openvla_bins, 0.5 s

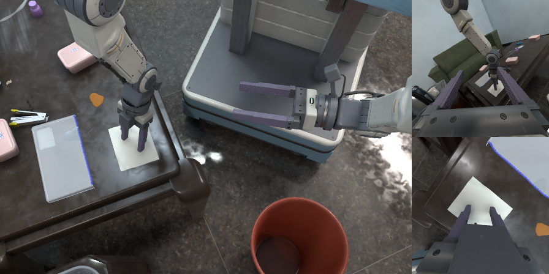R -192 11 1045, -19 61 77, -80 -55 23, 45. L 70 -71 764, -98 -15 14, 20 -66 72, 80. Camera 1380, 1 -40 -92

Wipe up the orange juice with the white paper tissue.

128 129 130 128 128 128 114 128 128 128 128 128 128 255
